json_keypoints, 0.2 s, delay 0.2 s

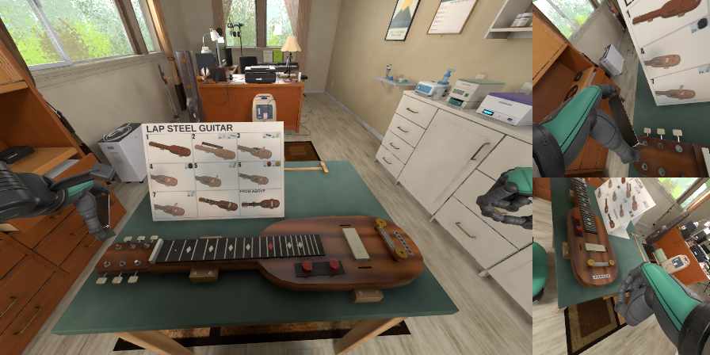R 369 -441 1009, 1 1 -100, 63 78 2, 0, tips 17 40 106, 19 52 108, 7 44 68, -10 41 60, -22 40 54. L 435 390 955, 11 5 -99, -86 -50 -12, 96, tips 16 18 119, 22 -119 118, 4 -112 123, -15 -122 114, -28 -103 103. Base. Head 0 30. Camera 156 0 1286, 78 0 -62, 0 -100 0
{"right": {"points": [368.4, -442.3, 1129.4, 363.2, -448.5, 1009.2, 375.8, -432.9, 1009.6], "thumb": [17.4, 40.1, 105.5], "index": [19.1, 51.7, 107.9], "middle": [6.7, 43.9, 67.6], "ring": [-9.8, 41.5, 60.4], "little": [-21.5, 40.4, 54.4]}, "left": {"points": [422.3, 383.8, 1073.9, 385.3, 360.4, 948.0, 484.6, 418.8, 961.4], "thumb": [15.6, 18.3, 118.8], "index": [22.4, -119.1, 117.7], "middle": [3.7, -111.5, 123.5], "ring": [-14.5, -121.9, 114.2], "little": [-28.5, -102.6, 103.2]}, "base": [0.0, 0.0, 0.000], "head": [0.000, 0.524]}

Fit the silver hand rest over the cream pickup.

{"right": {"points": [368.5, -442.3, 1128.8, 363.2, -448.5, 1008.6, 375.8, -432.9, 1009.0], "thumb": [17.7, 42.1, 105.4], "index": [19.1, 49.2, 106.5], "middle": [6.6, 43.9, 66.8], "ring": [-9.9, 41.5, 59.8], "little": [-21.2, 40.3, 53.6]}, "left": {"points": [417.4, 380.6, 1075.7, 379.7, 356.6, 950.1, 478.1, 416.7, 962.7], "thumb": [14.5, 14.6, 119.9], "index": [23.1, -118.9, 117.8], "middle": [4.0, -104.2, 125.0], "ring": [-14.5, -122.0, 114.1]}}
